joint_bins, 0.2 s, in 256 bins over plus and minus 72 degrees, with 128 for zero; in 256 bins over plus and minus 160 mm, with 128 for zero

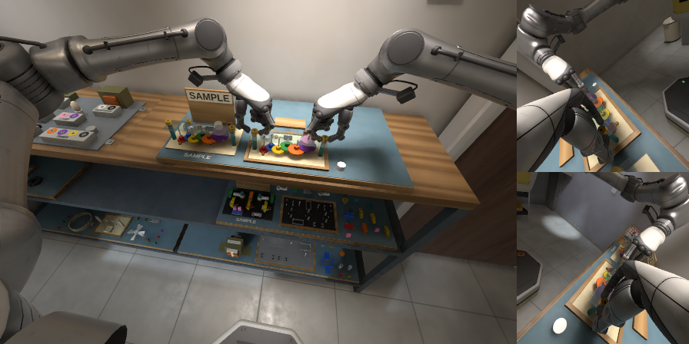R joints 79 56 -61 106 114 -67 -34, 597 -89 943, -1 -1 -100, -12 99 -1, 4, tips 17 36 122, 19 65 123, 7 47 75, -10 43 67. L joints 82 58 -65 105 118 -65 -36, 598 101 946, -1 1 -100, 12 99 1, 9, tips 17 -34 122, 18 -71 123, 7 -47 72, -11 -45 64. Torso joints 600. Base. Camera 135 13 1298, 67 11 -74, 16 -99 0

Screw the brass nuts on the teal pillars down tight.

131 136 118 145 97 144 185 0 128 129 128 128 128 128 128 128 127 128 128 126 134 136 114 145 98 148 185 27 128 130 128 128 128 128 128 128 132 128 129 131 126 128 128 128
